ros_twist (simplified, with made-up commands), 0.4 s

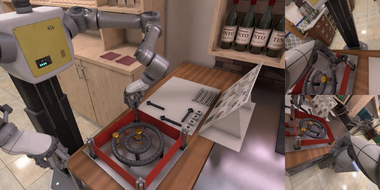R 487 -322 220, 0 0 -100, 85 53 0, 32, tips 15 27 134, 26 76 135, 7 75 135, -11 43 71. L 512 92 161, -1 1 -100, 82 57 0, 5, tips 17 -38 134, 26 -60 135, 6 -60 135, -11 -46 60. Base. Camera 894 -445 676, -43 69 -58, 86 50 -5

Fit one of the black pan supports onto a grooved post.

right_twist: {linear: {x: 0.000, y: 0.000, z: 0.000}, angular: {x: 0.00, y: 0.00, z: 0.00}}
right_gripper: {position: 0.033}
right_thumb: {thumb_x: 0.000, thumb_y: 0.000, thumb_z: 0.000}
right_index: {index_x: 0.000, index_y: 0.000, index_z: 0.000}
right_middle: {middle_x: 0.000, middle_y: 0.000, middle_z: 0.000}
right_ring: {ring_x: 0.000, ring_y: 0.000, ring_z: 0.000}
left_twist: {linear: {x: -0.002, y: 0.000, z: -0.004}, angular: {x: -0.02, y: 0.00, z: 0.00}}
left_gripper: {position: 0.000}
left_thumb: {thumb_x: -0.005, thumb_y: 0.001, thumb_z: 0.001}
left_index: {index_x: 0.000, index_y: 0.003, index_z: 0.000}
left_middle: {middle_x: 0.000, middle_y: 0.000, middle_z: 0.000}
left_ring: {ring_x: 0.000, ring_y: 0.000, ring_z: 0.000}
cmd_vel: {linear: {x: 0.000, y: 0.000}, angular: {z: 0.000}}
